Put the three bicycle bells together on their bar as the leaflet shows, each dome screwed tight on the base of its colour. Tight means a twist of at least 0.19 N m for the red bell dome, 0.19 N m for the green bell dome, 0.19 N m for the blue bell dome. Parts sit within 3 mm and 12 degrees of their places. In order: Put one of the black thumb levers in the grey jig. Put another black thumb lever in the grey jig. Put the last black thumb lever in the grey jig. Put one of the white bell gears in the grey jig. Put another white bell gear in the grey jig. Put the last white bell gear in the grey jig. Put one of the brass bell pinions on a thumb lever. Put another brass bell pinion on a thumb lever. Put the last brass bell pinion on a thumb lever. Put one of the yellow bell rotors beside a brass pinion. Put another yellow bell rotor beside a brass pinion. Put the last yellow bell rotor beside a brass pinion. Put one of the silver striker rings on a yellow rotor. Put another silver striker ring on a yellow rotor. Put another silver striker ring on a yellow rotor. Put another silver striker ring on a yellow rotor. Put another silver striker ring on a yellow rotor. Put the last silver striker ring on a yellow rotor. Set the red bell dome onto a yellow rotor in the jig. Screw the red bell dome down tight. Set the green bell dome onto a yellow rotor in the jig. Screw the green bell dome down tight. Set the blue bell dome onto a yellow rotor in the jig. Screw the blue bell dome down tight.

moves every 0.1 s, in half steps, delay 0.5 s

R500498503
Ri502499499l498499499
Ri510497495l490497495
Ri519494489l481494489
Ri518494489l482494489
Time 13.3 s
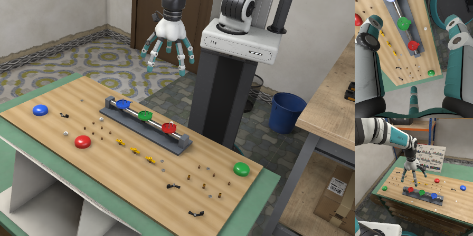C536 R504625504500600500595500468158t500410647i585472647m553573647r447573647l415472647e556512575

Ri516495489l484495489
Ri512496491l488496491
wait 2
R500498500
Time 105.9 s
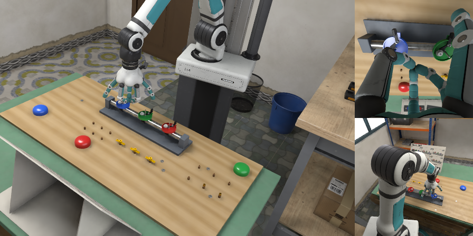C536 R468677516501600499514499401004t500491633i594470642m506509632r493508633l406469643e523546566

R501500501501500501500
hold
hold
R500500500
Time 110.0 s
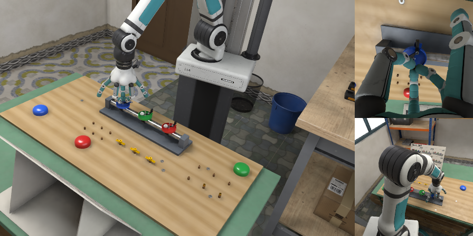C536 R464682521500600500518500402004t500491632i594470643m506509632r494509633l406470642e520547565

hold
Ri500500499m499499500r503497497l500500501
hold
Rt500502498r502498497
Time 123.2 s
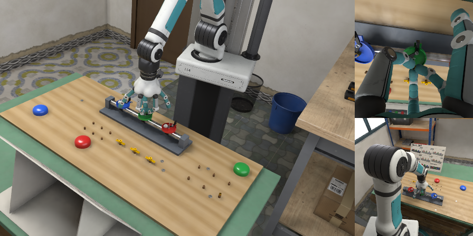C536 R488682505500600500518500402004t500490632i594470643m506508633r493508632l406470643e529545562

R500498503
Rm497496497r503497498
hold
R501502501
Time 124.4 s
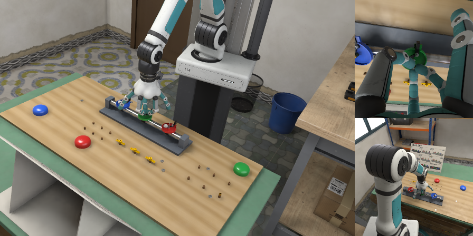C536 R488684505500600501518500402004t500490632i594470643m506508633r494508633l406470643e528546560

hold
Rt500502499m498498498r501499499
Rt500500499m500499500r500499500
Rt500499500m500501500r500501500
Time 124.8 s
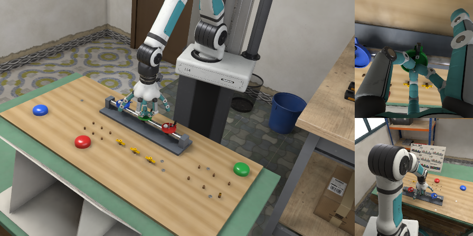C536 R488686505500600500518500402004t500490632i594470643m506508633r494508633l406470643e527547560

Rm501501500r499501500
Rt500499500
Rt500499500m501501500r499501500
Rt500497499m501502499r498502499
hold
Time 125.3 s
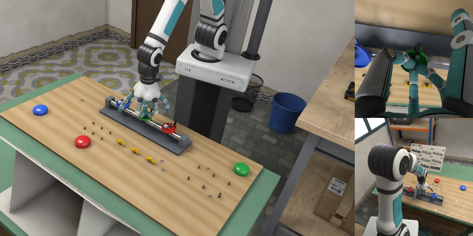C536 R488686505500600500518500402005t500489633i594470643m507508633r494508633l406470643e527547560

Rt500499500i509497495m501502500r499501500l492497495
Ri514495491l488496492
R500494503i514495490m500501500l486495490
R500486503i510497492l489496492
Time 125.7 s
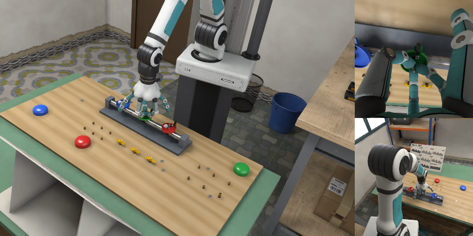C536 R488686505500600500518500402008t500488633i594470643m508509633r493510633l406470643e527547560

R501476499i507498494l492497494
R504468496
R515472484l498499498
R528484469
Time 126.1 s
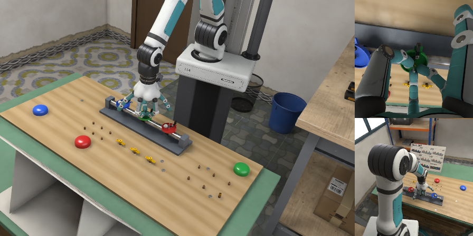C536 R488685505500600500518500402012t500486633i604466637m508511633r491511633l398467638e528546560

R544494448i501500499
R562498426
R574498410l499500499
R582498401
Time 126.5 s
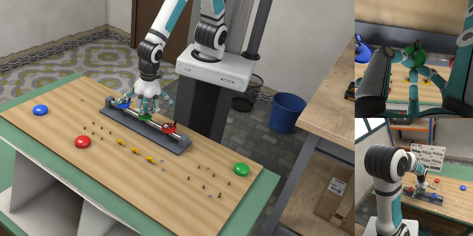C536 R489680504500600500518500402012t500486633i612464630m508511633r491511633l389464631e530545562

R586498397
R587498395
R586498397l498499498
R586498397
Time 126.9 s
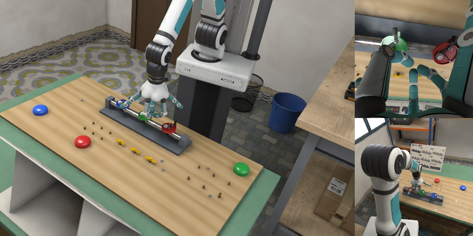C536 R499679491500600501518501402012t500486633i613464629m508511633r491511633l388463630e533547556

R586498397
R586500397l499500499
R585504398
R583514400
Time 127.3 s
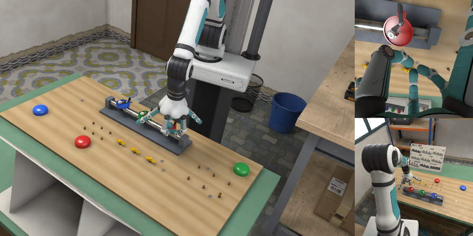C536 R518679468499600501518501402012t500486633i613464629m508511633r491511633l389464631e538553543

R575528409
R562542424
R544542446
R528532466
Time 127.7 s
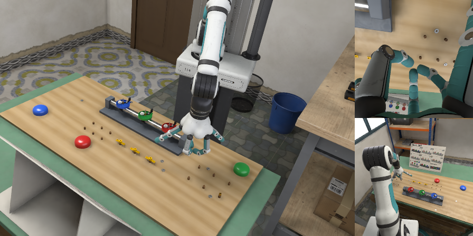C536 R536679446499600501518501402012t500486633i613464629m508511633r491511633l388463629e544562529

R512516484
R504506496
hold
hold
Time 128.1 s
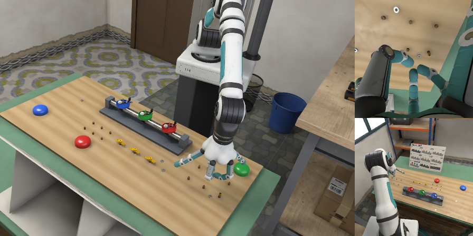C536 R551687427500600501518501402012t500486633i613464629m508511633r491511633l389464631e550577516

hold
hold
hold
R497496503
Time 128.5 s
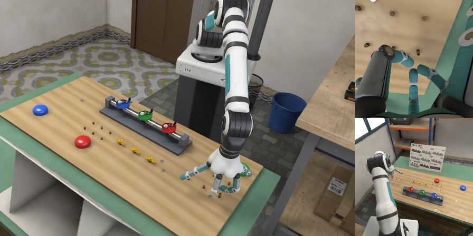C536 R554690423500600501518501402012t500486633i613464629m508511633r491511633l389464631e551580514

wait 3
R501500501t500497500m502502500r499503500
R506504503
R510512504t500497500
R512518505
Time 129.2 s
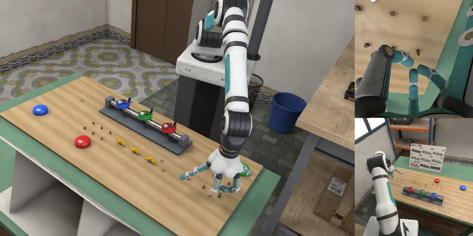C536 R554690423500600500518500402012t500486633i613464629m508511633r491511633l389464631e551580514

R510526504
R506528503
R503526503
R500520503
R499514501
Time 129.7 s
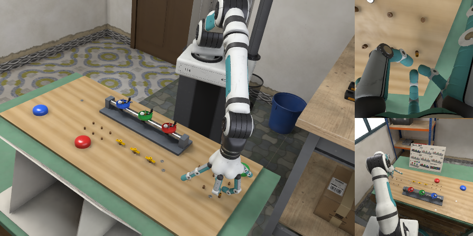C536 R556692424500600500518500402017t500483633i613464629m510513633r490514633l389464631e552581513

R499508501
hold
hold
hold
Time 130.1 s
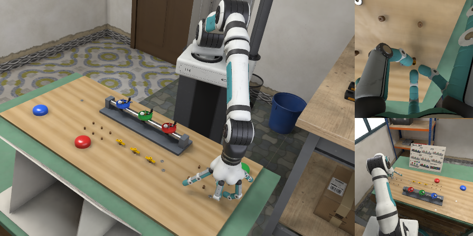C536 R557698424500600500518500402018t500483633i613464629m510513633r490514633l389464631e552584511

Rt500504500m498497500r502497500
Rt500505500m497496500r503496500
Rt500505500m497496500r503496500
Rt500505500m497496500r503495500
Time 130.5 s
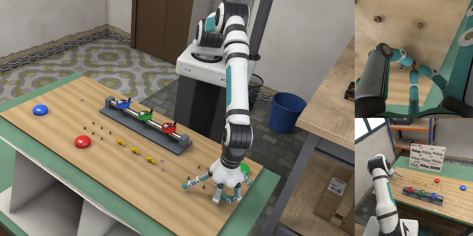C536 R557700424500600500518500402018t500483633i613464629m510513633r490514633l389464631e552584511

Rt500505500m497496500r503495500
Rt500505500m496496500r503495500
Rt500501498m499499498r501498498
Rt500503496i496501504m498498496r503497495l501500501
Rt500504495i494502505m498497496l504501504
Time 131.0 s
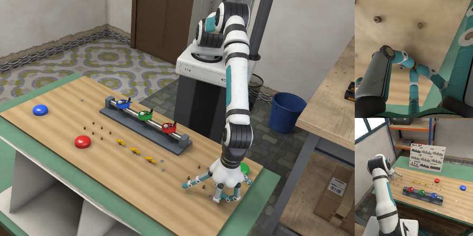C536 R557700424500600500518500402007t500489633i613464629m507509633r493510633l389464631e552584511

Rt500504497m498498498r502497497l506502505
Ri494502505l506502505
Ri494502505l505502504
Ri494502505l505502504
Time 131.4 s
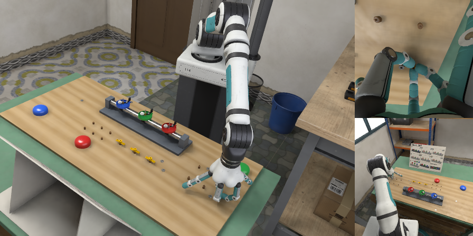C536 R557700424500600500518500402005t500490633i612464630m506508633r494508633l389464631e552584511

R499492501i494502504
R499480501
R495460509
R487438520i496501502m499498499
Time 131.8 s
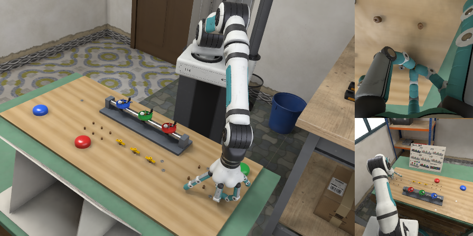C536 R557700424500600500518500402004t500490632i605466636m506508632r494508633l395466636e552584511

R473424538
R459420557i496501502
R446430578
R435450595
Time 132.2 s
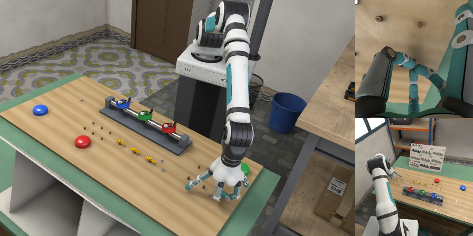C536 R557696424500600500518500402004t500490632i599468640m506508632r494508633l399467639e552582512

R428472605
R423490608
R423498608
R424498610
